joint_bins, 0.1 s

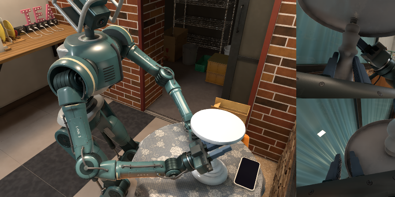R joints 24 32 -29 81 41 33 1, 630 -254 992, 81 24 54, -33 94 6, 20. L joints 61 -3 -102 42 -115 -50 11, 596 -167 919, 46 -81 37, -87 -50 0, 33. Torso joints 364. Base. Camera 542 -892 1562, -23 81 -54, 96 27 -1

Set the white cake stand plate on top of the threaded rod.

122 132 130 133 129 128 128 47 128 128 128 128 128 128 128 55 128 128 128 128
